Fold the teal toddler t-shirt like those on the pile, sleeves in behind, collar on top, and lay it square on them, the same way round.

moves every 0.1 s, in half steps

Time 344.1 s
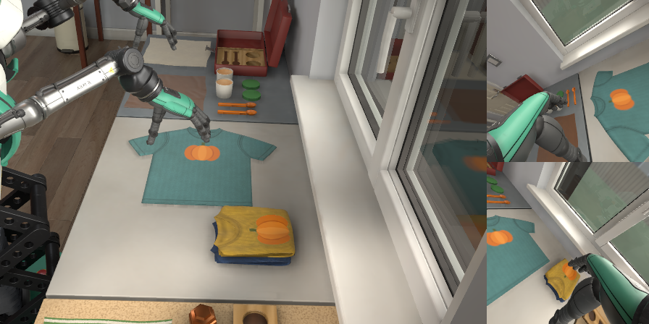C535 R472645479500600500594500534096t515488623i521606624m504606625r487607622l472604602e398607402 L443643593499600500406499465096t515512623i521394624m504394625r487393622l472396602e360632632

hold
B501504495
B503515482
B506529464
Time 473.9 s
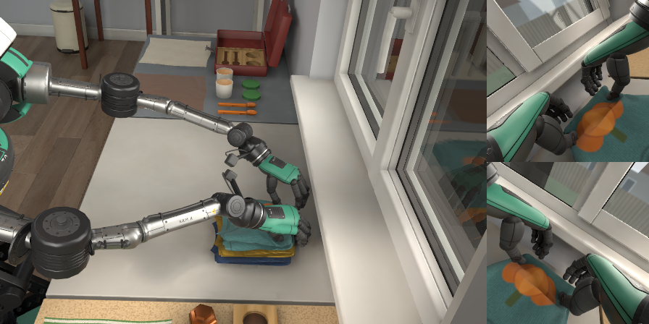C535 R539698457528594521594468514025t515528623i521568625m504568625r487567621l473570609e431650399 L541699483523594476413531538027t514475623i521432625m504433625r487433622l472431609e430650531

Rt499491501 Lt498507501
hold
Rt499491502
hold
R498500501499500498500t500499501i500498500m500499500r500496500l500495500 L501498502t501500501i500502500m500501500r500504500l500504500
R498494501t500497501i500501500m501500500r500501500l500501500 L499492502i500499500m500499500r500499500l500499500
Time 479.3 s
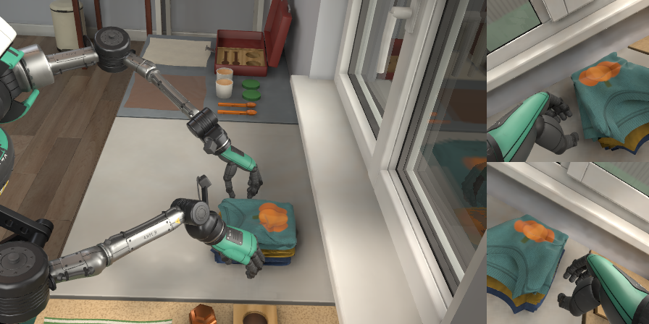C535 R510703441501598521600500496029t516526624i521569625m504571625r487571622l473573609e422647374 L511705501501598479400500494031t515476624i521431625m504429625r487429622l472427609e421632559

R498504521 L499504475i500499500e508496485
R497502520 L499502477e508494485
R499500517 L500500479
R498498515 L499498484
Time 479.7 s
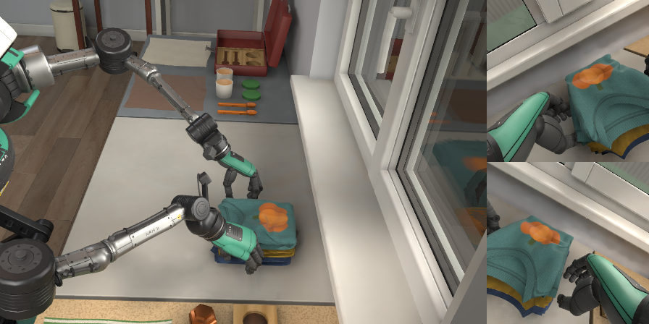C535 R510704444501598520600500496032t515524625i521570626m504571625r487571622l473573609e424648377 L511706496501598479400500494033t515477625i521430625m504429625r487429622l472427609e423631556

R500496513 L500498485
R500498513 L499500484
R500498513 L499500484
R498498513 L499500482i501499501
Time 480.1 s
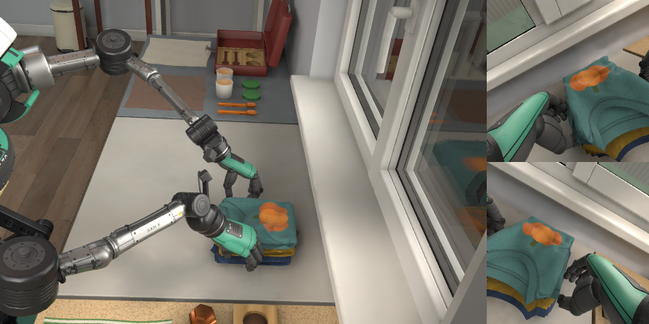C535 R510704446501598520600500495032t515524625i520570625m504571625r487571622l473573609e424648378 L511705494502598480400500493033t514477625i520430625m504430625r487429622l472427609e424631555

R498498513i501501500 L498500480
Lt503499500
hold
R497498511i502499500 Lt505499500i502499501
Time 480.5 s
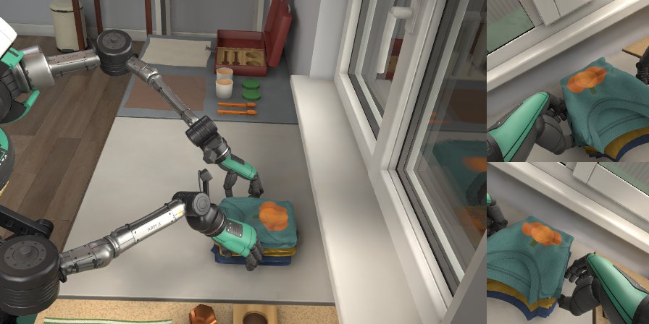C535 R510704446501598520600500494033t515524625i519572626m504571625r487571622l473573609e425648378 L511705493502598480400500493033t511477624i520430626m504430625r487429622l472427609e424631554

Rt500499500i502498500 Lt506499500
Li502499500
Ri503497499 Lt507499500i502499500
Lt508499500
Ri503496499 Li502499500
Ri503496500 Lt509498500
hold
Ri503496500 Lt510498500
Li500500499
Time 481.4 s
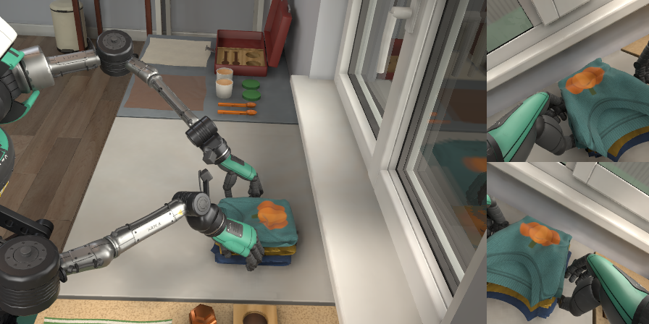C535 R510704446501598520600500494033t515523625i521571626m504571625r487571622l473573609e425648378 L511706493501598480400500494034t512478624i522429626m504430625r487429622l472427609e424631554

Ri502495499 Lt511497500
Lt511496499i499500500
Lt512496499
hold
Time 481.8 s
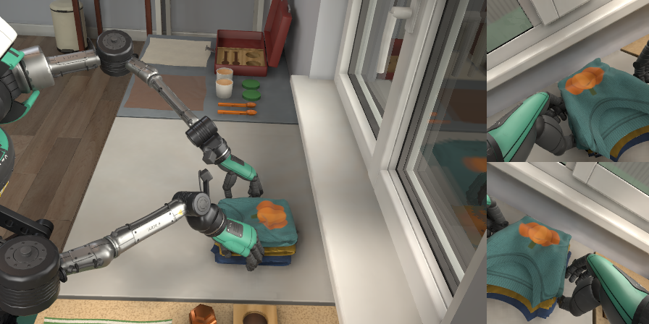C535 R510704446501598520600500494033t514523625i521571625m504571625r487571622l473573609e425648378 L511706493501598480400500494033t513477624i521430625m504430625r487429622l472427609e424632554

Lt512497500
L500498494t508499500r500502500l500502500
R496498501 L501498504t504495500i499502500m500502500r500506500l500506500
R497498490 L500496515t503493499i499504499m500502499
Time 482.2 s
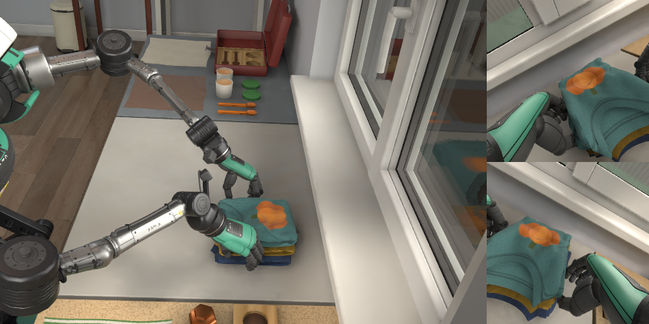C535 R510704446501598520600500495032t515523625i522569625m504571625r487571622l473573609e425648378 L511706494501598480400500494030t514476624i521431625m504430625r487433622l472431609e424632554

R499498482i501496500 L501496523t502494499m500502499
R501498477 L500496529t500503501i500498500m500499500r500495500l500496500
R499498477i499502501 L498498528l500495500
R498496480t500498500i498506500m500502500r500502500l500502500 L495496525t499507501i501495501m500496501r500493500l500493500
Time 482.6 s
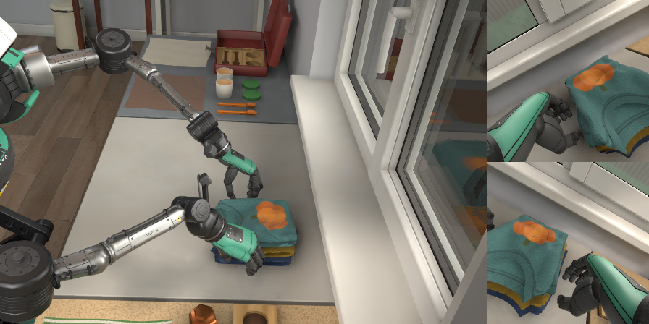C535 R510703442501598521600500496031t515523625i522567625m504571625r487571622l473573609e423648375 L511705499501598479400500494031t515476624i521430625m504430625r487430622l472428609e422632558

R495492483498498499500e494488487 L494490521502502499500e491488513
R495484485496496499500m500501500 L493482519504502499500i500498500
R494472485496496499500t501497500i500504500m500503500r500503500l500504500 L490472516504504499500t500504500i500496500m500496500r500497500l500497500
R492464486496496499500t501498500m500502500r500502500l500502500 L488464514504504499500t500502500i500498500m500498500r500498500l500498500
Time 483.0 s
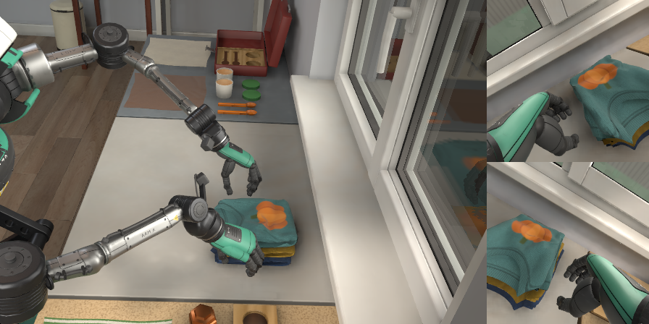C535 R509700439501598518600500498039t515520625i521573625m504574625r487574622l473576609e422645373 L510701502502598481400501496039t515480624i521426625m504426626r487426622l472424609e420629560

R490456486495496497500t500495500i500505500m500505500r500505500l500505500 L488456514506504500500t500505500i500495500m500495500r500495500l500495500
R488452489496498499500t500498500i500502500m500502500r500502500l500502500 L487452512506504500500t500502500i500498500m500498500r500498500l500498500
R486454489496498499500t500495500i500505500m500505500r500505500l500505500 L487452512506502500500t500506500i500495500m500495500r500495500l500495500
R487456491494496500500t500498500i500501500m500502500r500502500l500501500 L487456512504502499500t500502500i500498500m500498500r500498500l500498500
